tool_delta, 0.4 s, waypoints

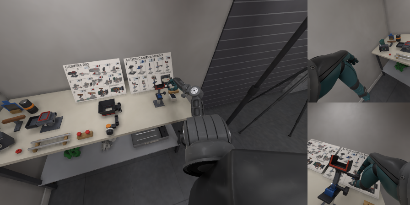R 111 555 697, -58 71 41, -26 -63 73, 11, tips 15 28 124, 15 62 126, 7 45 63, -11 43 56. L -476 294 -128, -12 98 16, 98 14 -12, 96, tips 15 12 123, 21 -106 124, 4 -106 125, -13 -107 122. Base. Head -86 46. Camera 1570, 0 72 69, 100 0 0

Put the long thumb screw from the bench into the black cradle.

R503500501500501499489t502520494i503482493r500500500 L500500500 B500500500 E501500
